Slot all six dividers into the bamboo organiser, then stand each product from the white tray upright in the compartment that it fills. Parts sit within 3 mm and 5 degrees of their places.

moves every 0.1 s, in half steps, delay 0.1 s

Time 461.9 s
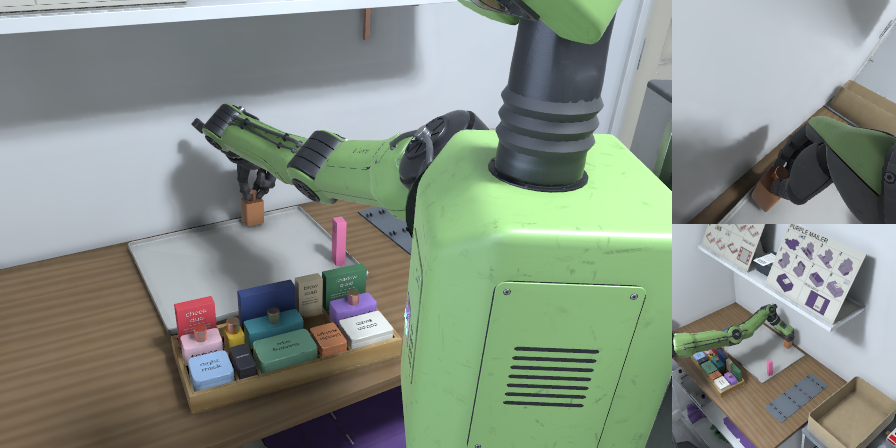C529 R459642549484598514566500575011t515533625i524560625m506558626r490542558e499592466

R502472498t501513496i499493498r500501499e500472500
Rt501515495m500492497
Rt501517494i499492497m499491496r500501499
hold
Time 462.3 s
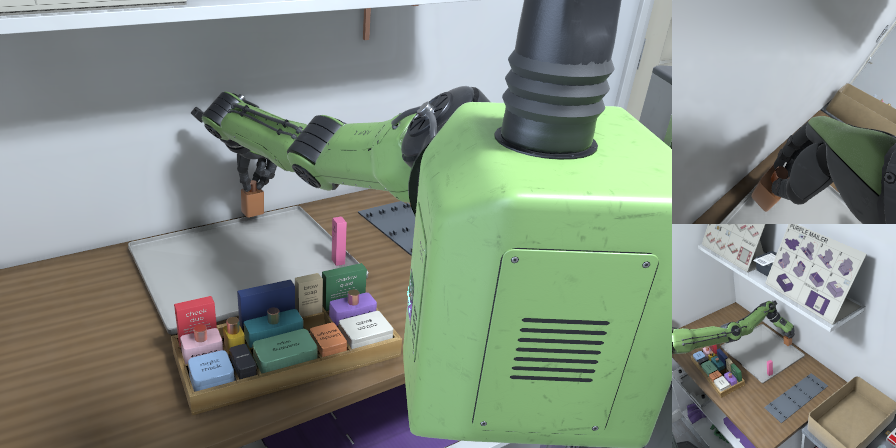C529 R459638549484598514566500575011t515533624i524560625m507558626r490543556e499586466

R500496500t501516495
Rt502515495
B499500501
B494500506
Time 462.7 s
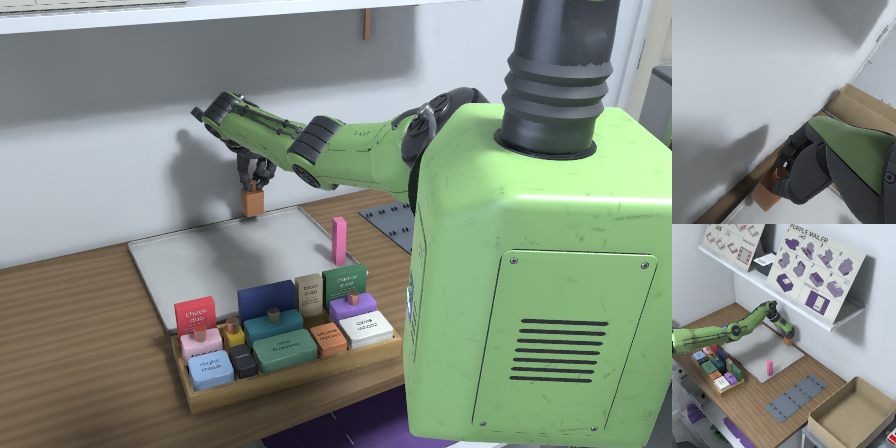C529 R459638549484598514566500575010t514533624i524560625m505558626r490543556e499586466

B485500513
B475500522
R503496495 B467499530
B459499537
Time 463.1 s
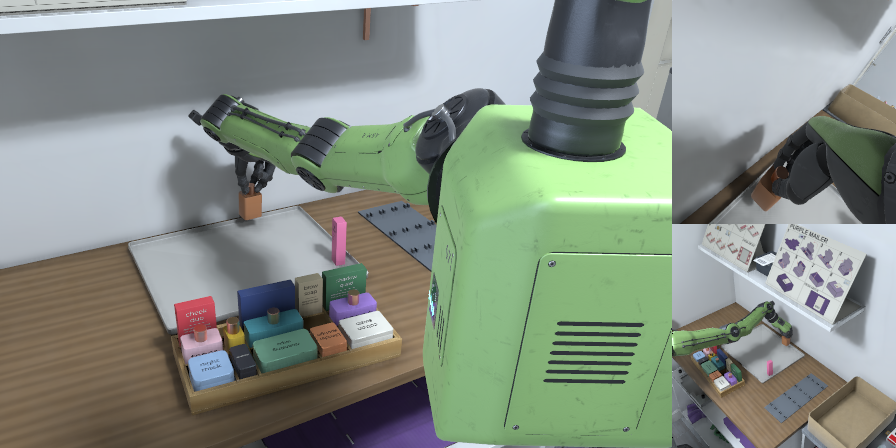C529 R458638545483598513563500578010t515533624i524560625m505558626r490543556e501586465

B452498542
R500498500 B446498547
B440497552
B435497555
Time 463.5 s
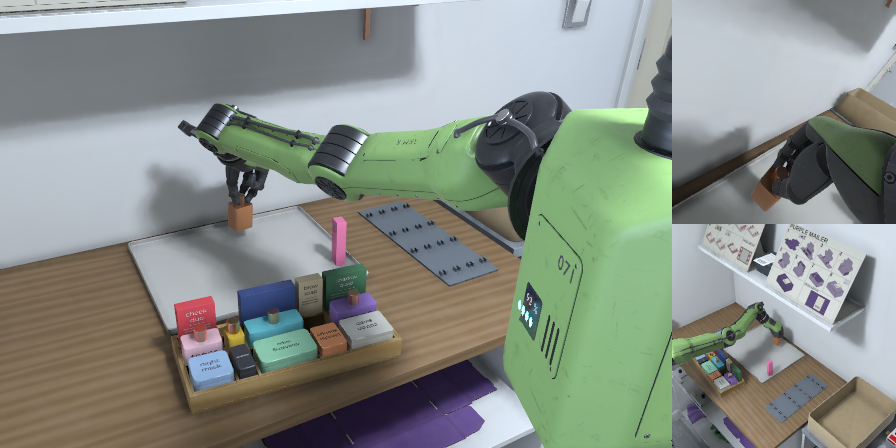C529 R455638532482598511552500585010t515533624i524560625m505558626r490543556e507586458

B432496559
B430496561
R498500498 B428495562
B428496561
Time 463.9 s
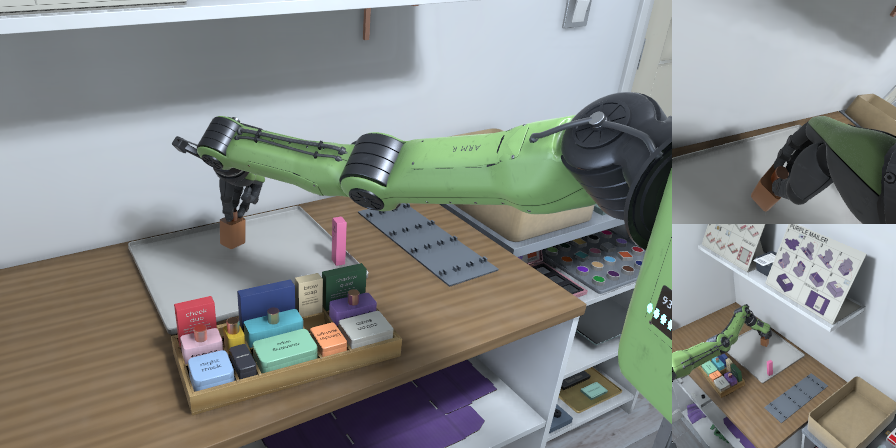C529 R454638513480598507536500593010t515533624i524560625m505558626r490543556e518586450

B429496559
B431496557
B434496556
R500500500 B439496552
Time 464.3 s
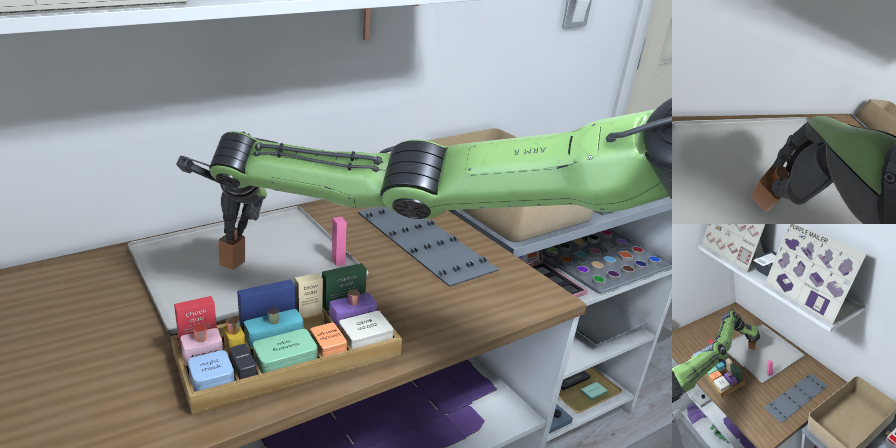C529 R457638495479598504519501598010t515533624i524560625m505558626r490543556e531586444

B445497546
B451497540
B458498534
R498500500 B465498528
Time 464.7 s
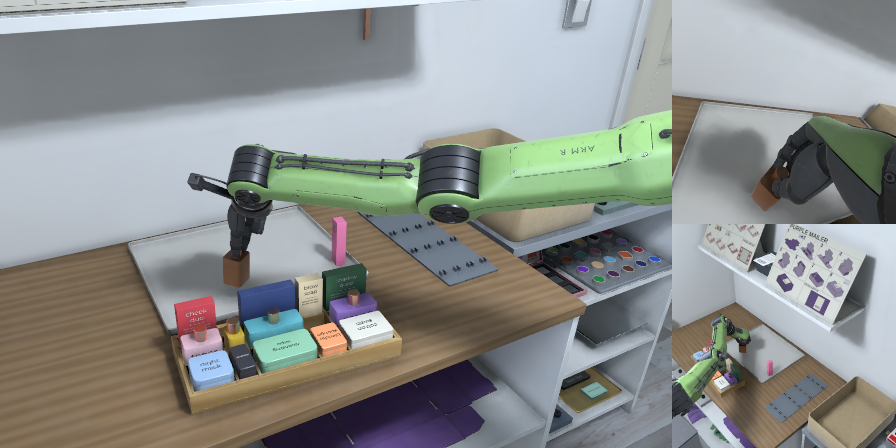C529 R461638481479598501505500600010t515533624i524560625m505558626r490543556e542587442

B473499520
R498500500 B482499513
R500500502 B492499506
hold
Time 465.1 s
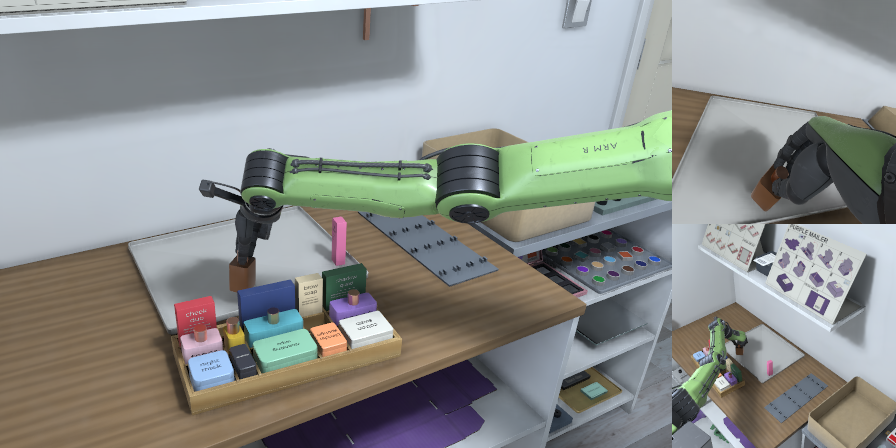C529 R464638478479598500500501600010t515533624i524560625m505558626r490543556e548586442

hold
hold
hold
hold
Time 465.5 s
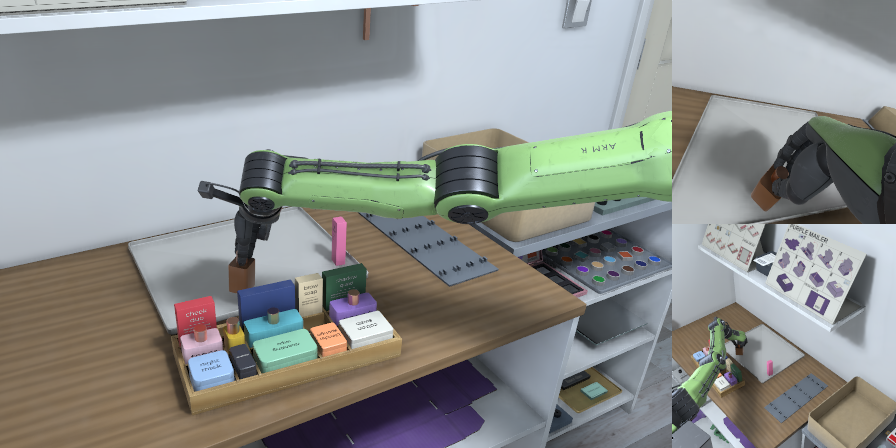C529 R464638478479598500500500600010t515533624i524560625m505558626r490543556e548586442

hold
hold
hold
hold
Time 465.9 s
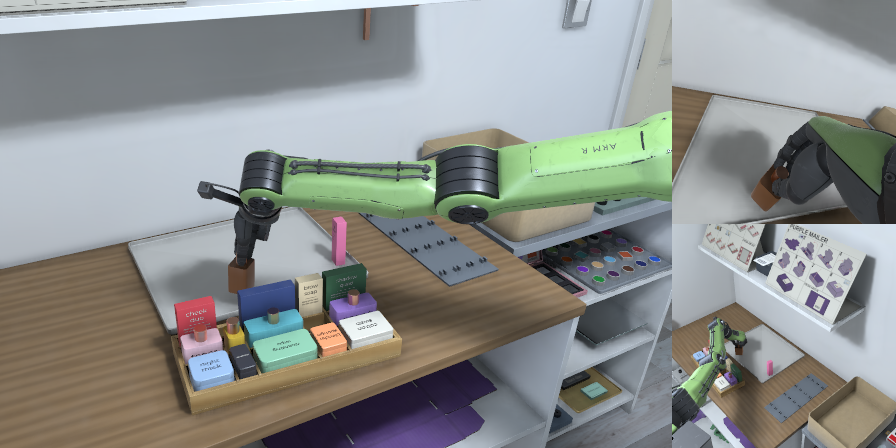C529 R464638477479598500500500600010t515533624i524560625m505558626r490543556e548586441

B500500500
R500496500
R500488500t501516495i498491498e500488500
R502476500e500476500
R502464500e500466500
R502456498e500460500
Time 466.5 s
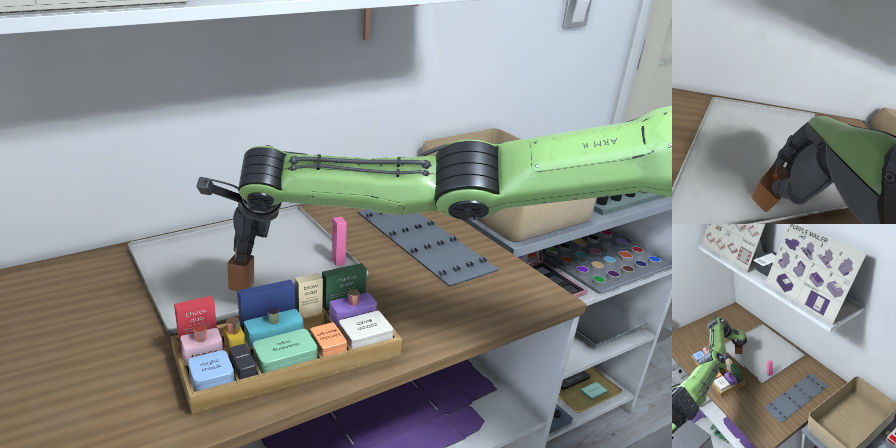C529 R464635477479598500500500600010t514533624i524560626m505558626r490543556e548584441

R500448498e500454500
R500442500e500452502
R502448500e500454502
R502450500e500454500
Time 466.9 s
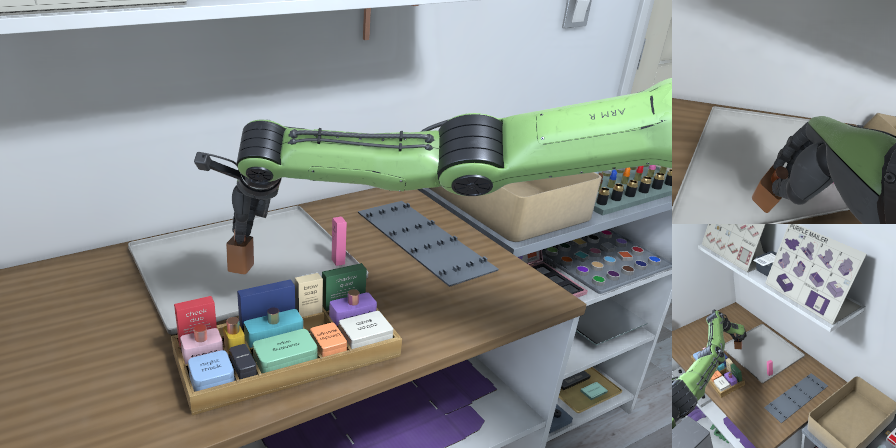C529 R464625477479598500500500600010t514533624i524560626m505558626r490543556e548574441

R502454500e500454500
R502454500e500454500
R502452500e500454500
R502452498e500454500
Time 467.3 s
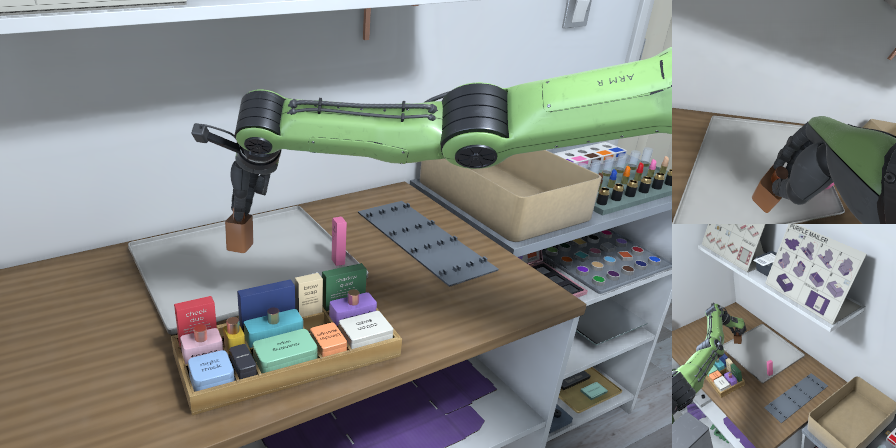C529 R464615477479598500500500600010t514533624i524560626m505558626r490543556e548564441

R502452500e500454500
R502454500e500454500
R502452500e500454500
R502452500e500454500
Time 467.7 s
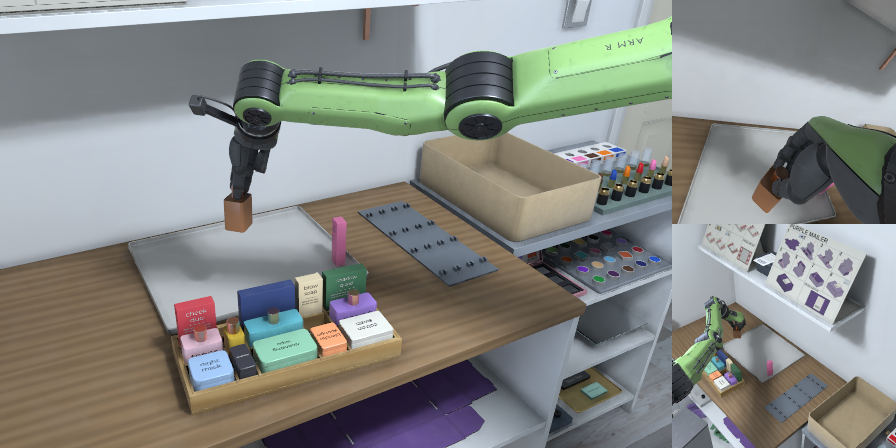C529 R464605477479598500500500600010t514533624i524560626m505558626r490543556e548554441

R502452500e500454500
R502452500e500454500
R502454498i498490496m501492497e500454500
R500454498e500454500
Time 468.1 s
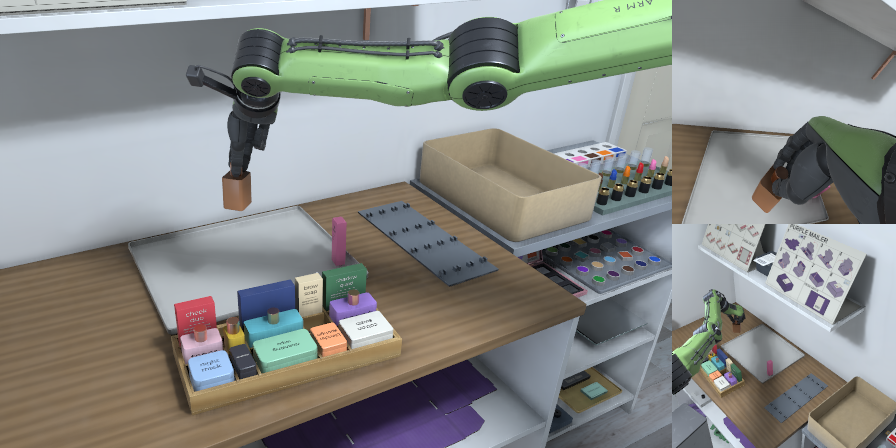C529 R464595477479598500500500600010t514533624i524560626m505558626r490543556e548544441

R500454500e500454500
R502458500e500456500
R502466500e500460498
R502478500e500474498
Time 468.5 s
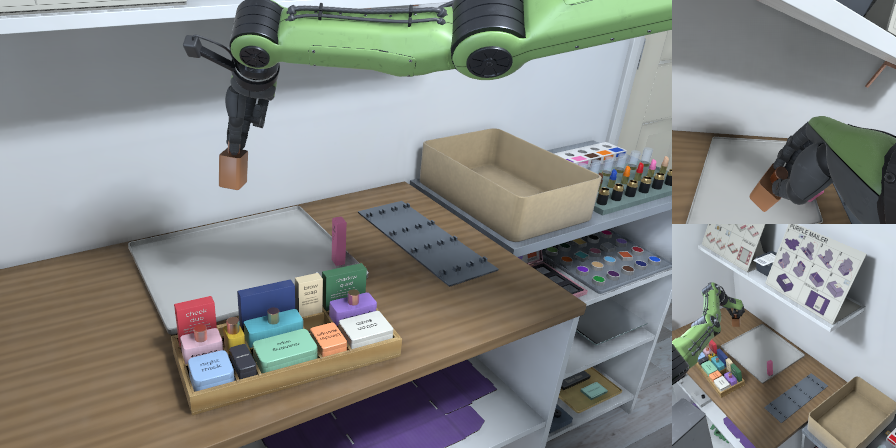C529 R464586477479598500500500600011t514533624i524559625m507558626r490543556e548535441

hold
hold
hold
R500496500
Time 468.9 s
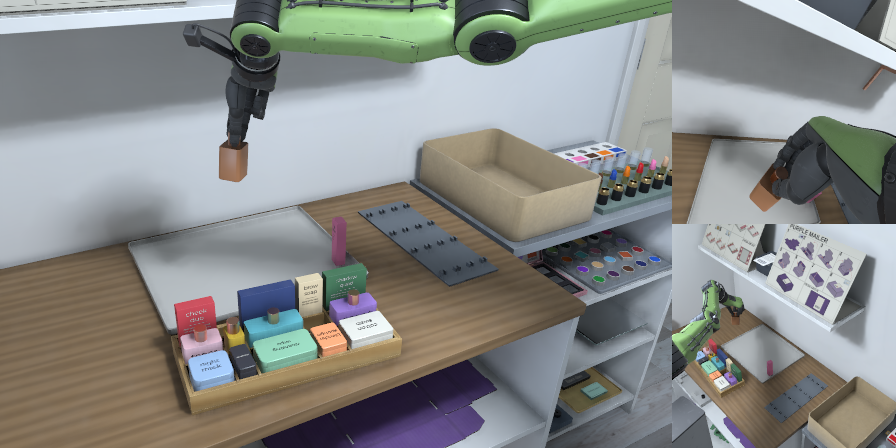C529 R464583477479598500500500600011t514533624i524559625m507558626r490543556e548531441

hold
R502496498
R509508492498506500500
R515526483494516499500
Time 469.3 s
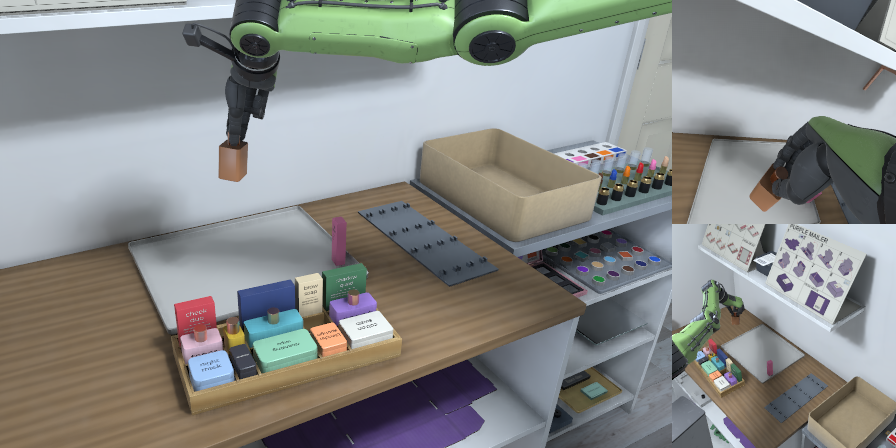C529 R464583477479598500500500600011t514533624i524559625m507558626r490543556e548531441

R529548470491528498500
R543564459489540498500
R555574450491548496500
R563574445493552495500
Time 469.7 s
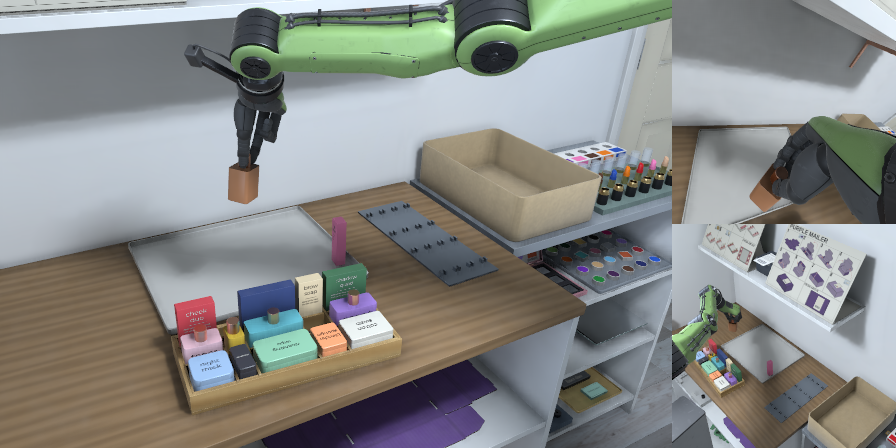C529 R469592471480598498519506598011t514533624i524559625m507558626r490543556e548534437

R568572444499554494500
R573568445503554493500
R571558447505552493500
R568550452507546493500t503516495i498491497m499492496
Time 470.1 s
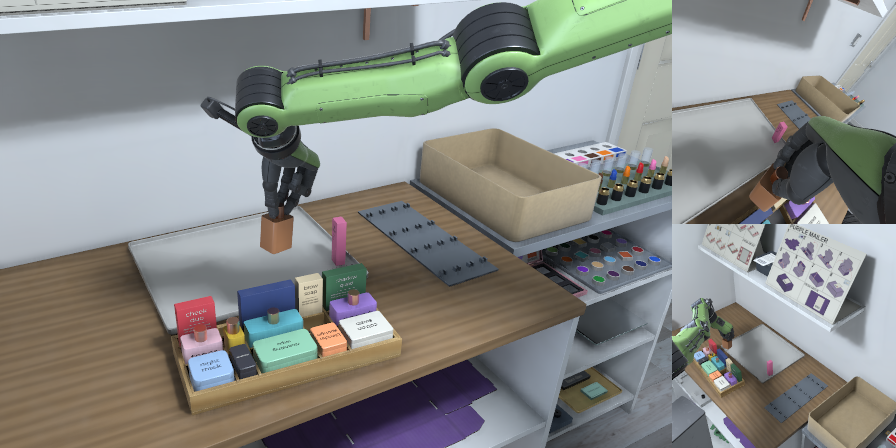C529 R484608460484599504555506583011t514533624i524559625m507558626r490543556e549541430

R555536461509536492500
R542522473507524495500
R522510486504514497500
hold
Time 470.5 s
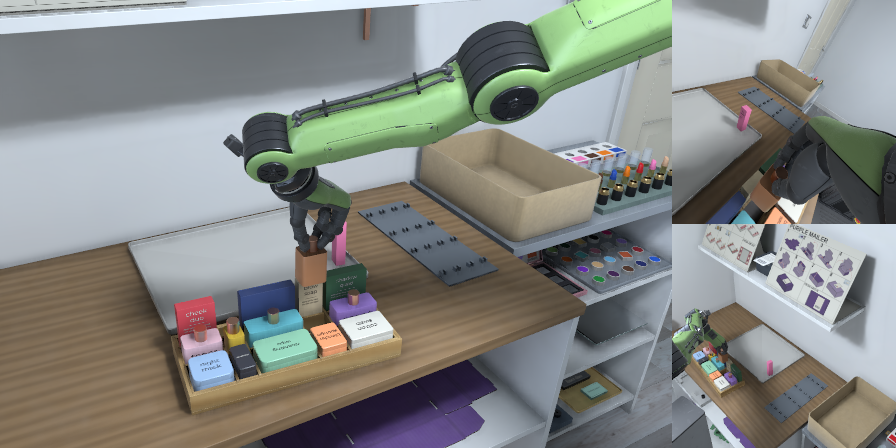C529 R496617453490599513576499566011t515533624i524559626m507558626r490543556e550544423

R502498500
hold
hold
R500506500e500508502
R500520500e500524502
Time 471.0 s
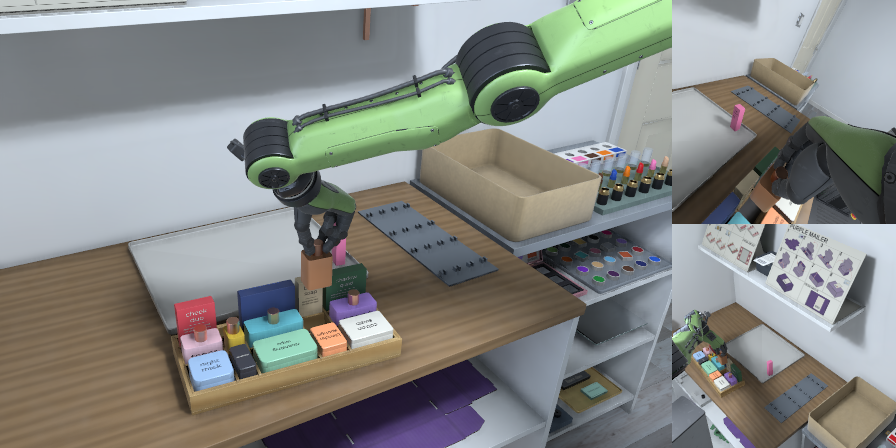C529 R497617452491599513577498564011t515533624i524559626m507558626r490543556e549544423

R500538500e500538500
R500550500e500546500
R498554498e500548498
R500552498e500548498
